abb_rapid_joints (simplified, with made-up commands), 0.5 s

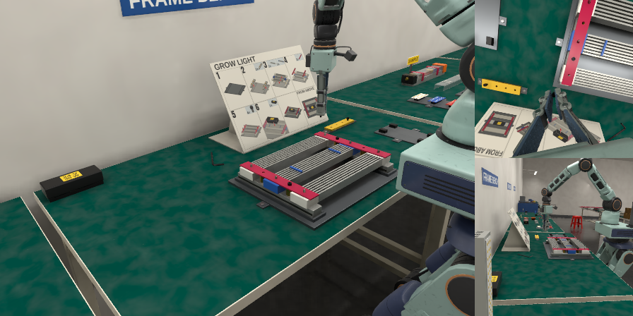R joints -15 40 -40 102 32 51 -68, 509 -124 925, 0 1 -100, -47 88 1, 8. Torso joints 372. Base. Camera -203 784 1302, 71 -56 -43, -64 -77 -5
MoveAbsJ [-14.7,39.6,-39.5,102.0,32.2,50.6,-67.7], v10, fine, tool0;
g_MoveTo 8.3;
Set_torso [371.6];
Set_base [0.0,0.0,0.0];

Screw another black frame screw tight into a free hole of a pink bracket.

MoveAbsJ [-21.8,30.0,-27.3,112.0,20.1,43.6,-102.7], v300, fine, tool0;
g_MoveTo 0.0;
Set_base [-0.2,0.1,0.0];
